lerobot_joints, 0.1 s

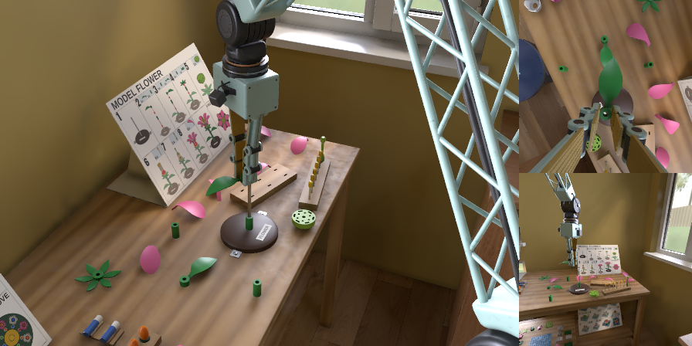R joints 34 28 109 0 43 -93, 606 -393 211, 0 1 -100, 85 -53 0, 21. Torso joints 31. Base. Camera 181 591 943, 31 -77 -57, -93 -38 1
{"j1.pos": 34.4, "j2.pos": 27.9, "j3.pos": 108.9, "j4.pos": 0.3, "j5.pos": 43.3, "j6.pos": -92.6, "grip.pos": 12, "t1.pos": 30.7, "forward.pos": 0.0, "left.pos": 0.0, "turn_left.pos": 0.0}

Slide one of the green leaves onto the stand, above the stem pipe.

{"j1.pos": 35.7, "j2.pos": 28.1, "j3.pos": 106.2, "j4.pos": 0.1, "j5.pos": 45.7, "j6.pos": -113.2, "grip.pos": 6, "t1.pos": 30.7, "forward.pos": -0.1, "left.pos": 0.0, "turn_left.pos": 0.0}
